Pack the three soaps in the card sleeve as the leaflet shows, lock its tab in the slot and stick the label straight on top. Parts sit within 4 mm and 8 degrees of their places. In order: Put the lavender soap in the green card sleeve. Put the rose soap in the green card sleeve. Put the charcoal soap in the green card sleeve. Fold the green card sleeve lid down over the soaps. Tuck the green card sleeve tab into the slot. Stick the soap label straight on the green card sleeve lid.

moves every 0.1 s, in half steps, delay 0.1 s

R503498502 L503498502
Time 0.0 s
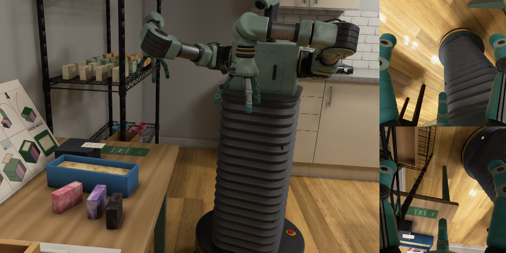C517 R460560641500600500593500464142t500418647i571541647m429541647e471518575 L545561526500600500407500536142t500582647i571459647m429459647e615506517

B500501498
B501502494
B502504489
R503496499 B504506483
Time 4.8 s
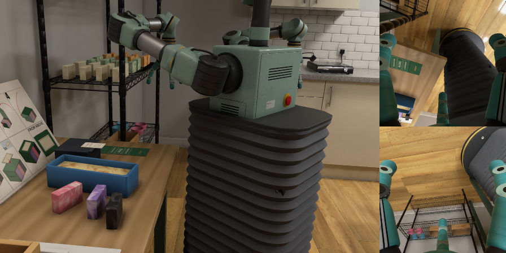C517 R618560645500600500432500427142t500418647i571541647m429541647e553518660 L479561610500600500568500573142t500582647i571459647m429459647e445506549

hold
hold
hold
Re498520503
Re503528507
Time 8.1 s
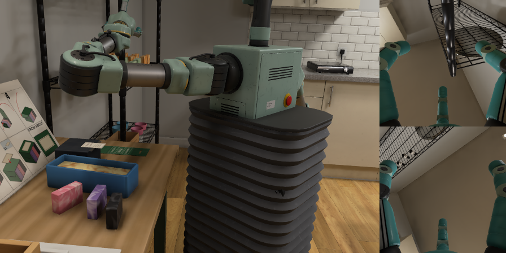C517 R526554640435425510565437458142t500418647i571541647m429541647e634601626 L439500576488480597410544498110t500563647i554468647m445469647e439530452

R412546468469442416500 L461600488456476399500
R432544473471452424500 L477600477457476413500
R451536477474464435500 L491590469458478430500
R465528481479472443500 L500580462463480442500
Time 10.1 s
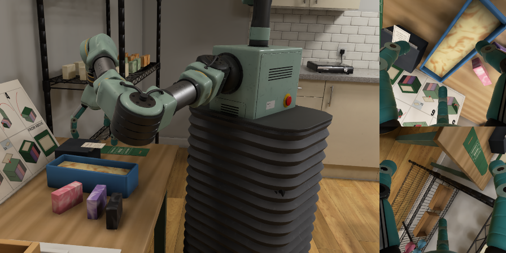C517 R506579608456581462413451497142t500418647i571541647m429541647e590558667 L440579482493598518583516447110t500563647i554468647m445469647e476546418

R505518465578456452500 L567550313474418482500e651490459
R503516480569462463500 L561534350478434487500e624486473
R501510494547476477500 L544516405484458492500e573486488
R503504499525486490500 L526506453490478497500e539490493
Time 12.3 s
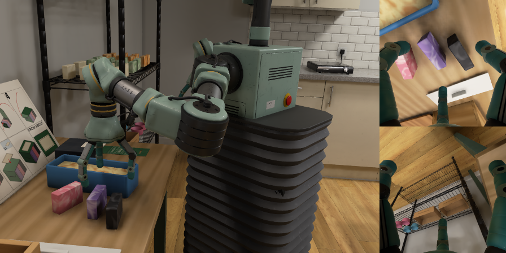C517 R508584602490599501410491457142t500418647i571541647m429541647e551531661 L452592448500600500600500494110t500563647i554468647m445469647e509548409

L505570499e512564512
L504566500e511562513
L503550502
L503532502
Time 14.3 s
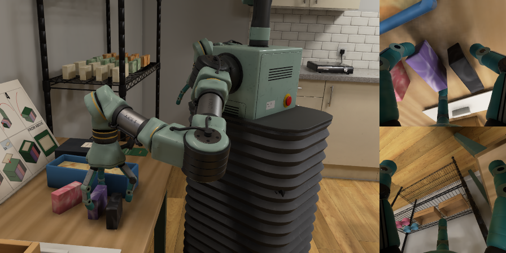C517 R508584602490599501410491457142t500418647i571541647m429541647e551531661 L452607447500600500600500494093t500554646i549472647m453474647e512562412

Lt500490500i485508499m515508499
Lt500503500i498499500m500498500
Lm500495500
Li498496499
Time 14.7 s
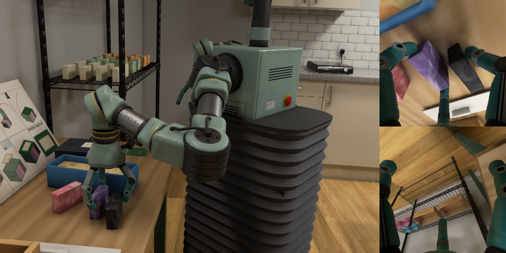C517 R508584602490599501410491457142t500418647i571541647m429541647e551531661 L452607448500600500600500494087t500549647i548476647m453477647e512562412

Li497497499m502496499
hold
Lm503499499
Li496500500
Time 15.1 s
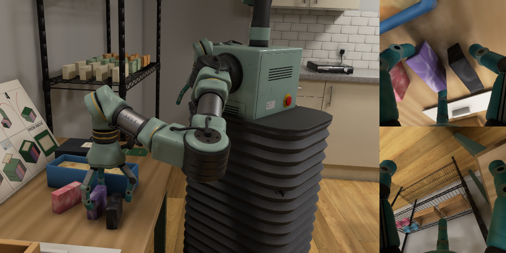C517 R508584602490599501410491457142t500418647i571541647m429541647e551531661 L452607447500600500600500494093t500553647i547472646m452472646e512562412

Li496501500m504501500
hold
Li496502501
Li495502501m505502501
L502486501i495502501
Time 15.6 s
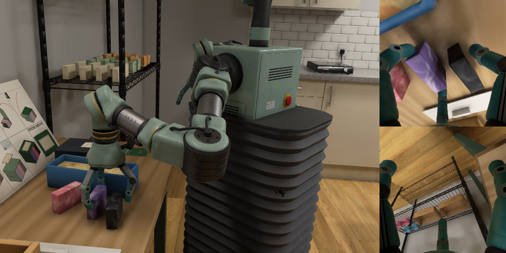C517 R508584602490599501410491457142t500418647i571541647m429541647e551531661 L452607447500600500600500494093t500553647i547472646m452472646e512562412

L502474501i495502500m506502500
L501448505i495502500m506502500e485458491
L500424512e475434487
L489404533i494502500m506502500e452412487
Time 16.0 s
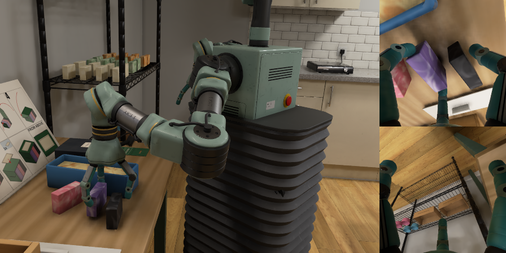C517 R508584602490599501410491457142t500418647i571541647m429541647e551531661 L452604448500600500600500494092t500553647i547473647m453473647e511558411

L483394560e423402495
L474402589500502500500e394404508
L472418612i493502499m507502500e378416520
L474440627e364434535
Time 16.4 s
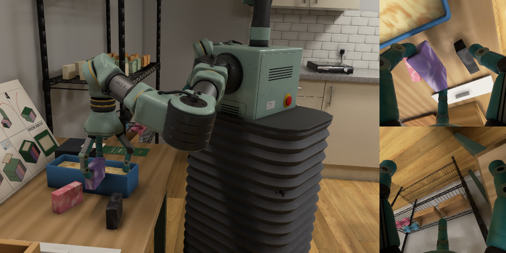C517 R508584602490599501410491457142t500418647i571541647m429541647e551531661 L449587456500600500600500494091t500553647i547474647m453473647e500543410

Re500502500 L478454636i493501499e357450551
L482468641e352464567
L487478644m508501500e349478584
L492486645e350494596
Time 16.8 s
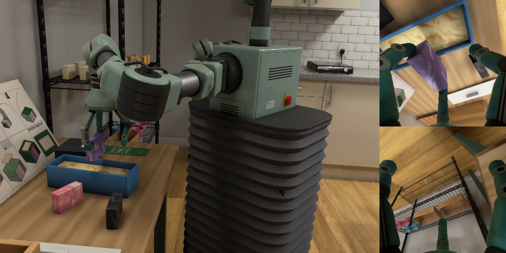C517 R508584602490599501410491457142t500418647i571541647m429541647e551531661 L445579478500600500600500494091t500553647i547474646m453474647e477533417

L495492647502502501500i493500500
L501496645i492500500
L507502647m509501499
L512506645
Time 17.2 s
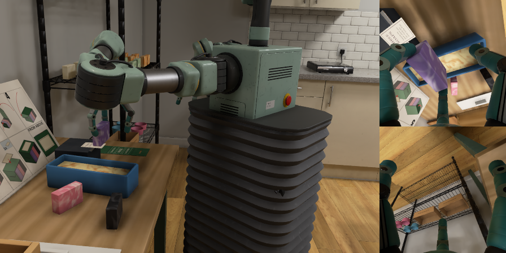C517 R508584602490599501410491457142t500418647i571541647m429541647e551531661 L443578502500600500600500493091t500553647i547474646m453474647e452533434

L517510646
L522514645i491501500
L526516642
L533522639
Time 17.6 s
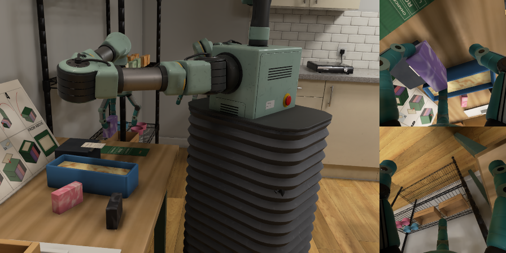C517 R508584602490599501410491457142t500418647i571541647m429541647e551531661 L445580527500600500600500493091t500553647i547473647m453474646e434535459

L537526635502502501500m509501500
L538532614i490502500
L532536585
L522528548i490502499
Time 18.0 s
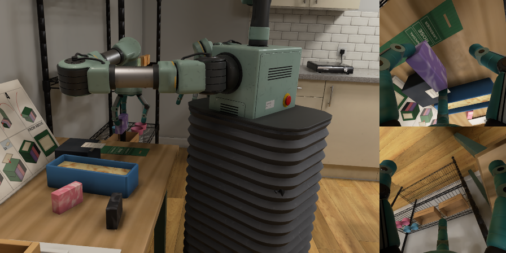C517 R508584603490599501410491457142t500418647i571541647m429541647e551531661 L450585550500600499600500492091t500553647i547473647m453474646e426538485

L513514522i490502499
L506502506m510501500
Li490502499
hold
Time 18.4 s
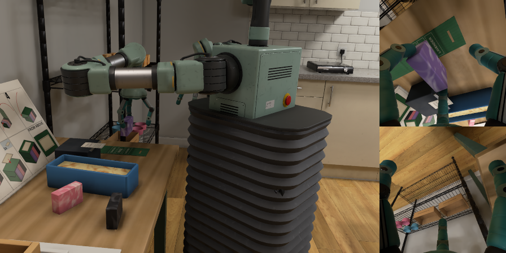C517 R508584602490599501410491457142t500418647i571541647m429541647e551531661 L452589556500600500600500492091t500553647i546473646m453473647e425540492

Lm511501499
L503502499
L501518498e501526498
L502540497500498500500m511502499
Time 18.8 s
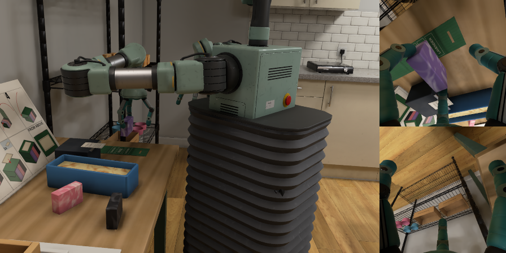C517 R508584603490599501410491457142t500418647i571541647m429541647e551531661 L452589556500600500600500492091t500553647i547474646m453473647e425540492

L502562497i489501500
L502570497m512502500
L503562499
L503548499
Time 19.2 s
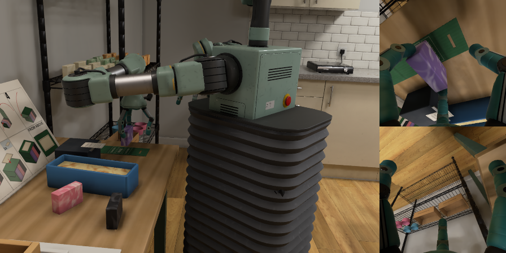C517 R508584602490599501410491457142t500418647i571541647m429541647e551531661 L452599556500600500600500493091t500553647i547473647m454473647e426548491

L503530499i488502500
L503520499m512501499
L502510501
L503506499
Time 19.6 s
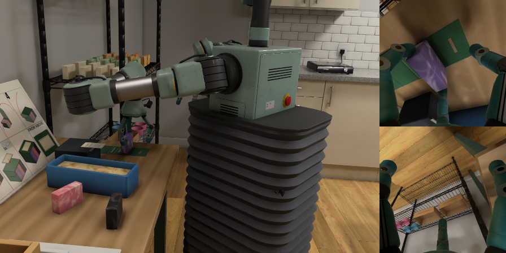C517 R508584602490599501410491457142t500418647i571541647m429541647e551531661 L452605556500600500600500493091t500553647i547473647m454473647e427553491

L502502501i487502499
L503500499t500503500i490501499m509500499
hold
L505498499t500505500i493499500m506498500
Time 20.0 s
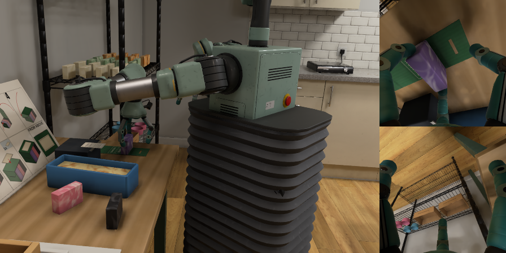C517 R508584602490599501410491457142t500418647i571541647m429541647e551531661 L452606556500600500600500493092t500555647i547473647m453473647e427554490

L507498500m505498500
Lt500505500i497497500m502497500
L507498500i498497500m501498500
Lt500504500i500497500m500498500
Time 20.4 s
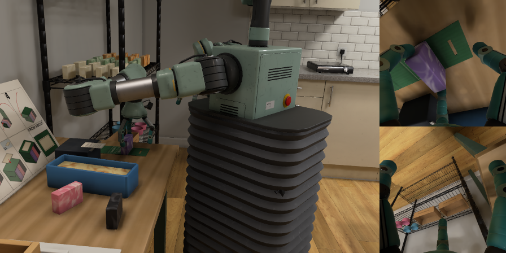C517 R508584602490599501410491457142t500418647i571541647m429541647e551531661 L453606556500600500600500493098t500560647i547471647m452470647e427554491

L505496499i502498501m498498501
Li503498501m497499501
Li504499500m497499500
L503498499i504500500m496501500
Li504501499m496501499
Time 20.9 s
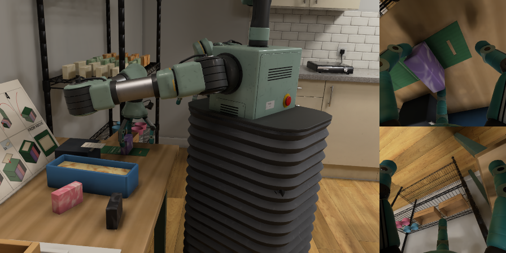C517 R508584602490599501410491457142t500418647i571541647m429541647e551531661 L453606556500600500600500493105t500563647i550468647m449468647e427554491

hold
hold
Li501500500
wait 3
L503486499e501502505
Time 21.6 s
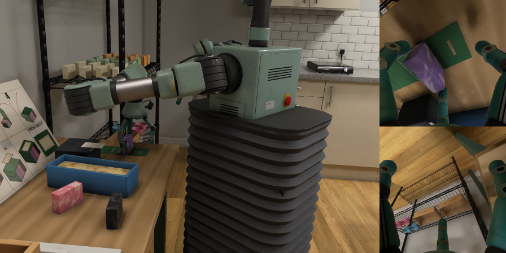C517 R508584602490599501410491457142t500418647i571541647m429541647e551531661 L453606556500600500600500493109t500563647i554468647m445469646e427554491

L503472499
L503454499
L502440501
L502428501
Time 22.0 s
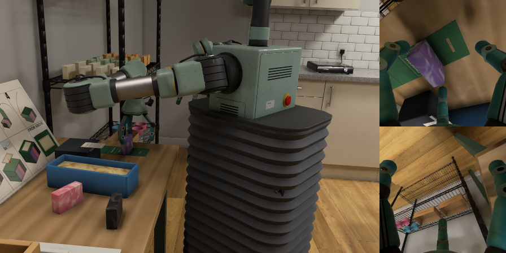C517 R508584602490599501410491457142t500418647i571541647m429541647e551531661 L453602556500600500600500493109t500563647i554468647m445469646e427552491

L500426493
L485444458500504500500
L470466414500510500500e514484401
L457484378500514500500
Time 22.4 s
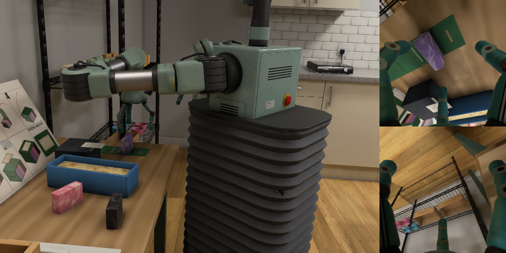C517 R508584603490599501410491457142t500418647i571541647m429541647e551531661 L452591552500600500600500492109t500563647i554468647m445469646e426543490

L455492358500516500500
L457494352498516499500
L459494351498516499500
L463494353497518501500
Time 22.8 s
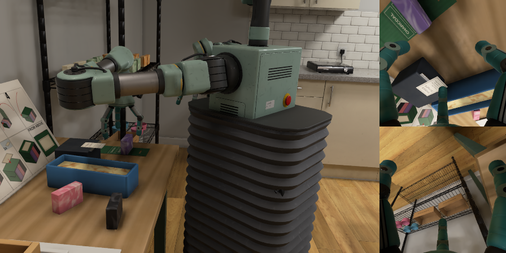C517 R508584602490599501410491457142t500418647i571541647m429541647e551531661 L444590529500600501598500483109t500563647i554468647m445469646e432542464

L465494353499518502500
L469492350499518502500
L470492349500518500500
L473492348500518500500
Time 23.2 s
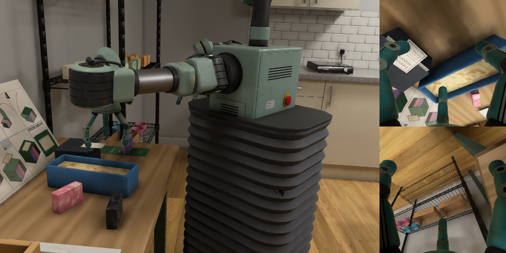C517 R508584602490599501410491457142t500418647i571541647m429541647e551531661 L438590504500600500596500473109t500563647i554468647m445469646e449534438

L476492347500518500500e621458412
L479492347499518502500e616472428
L483494347499518502500e612484439
L486494346499518502500e606492449
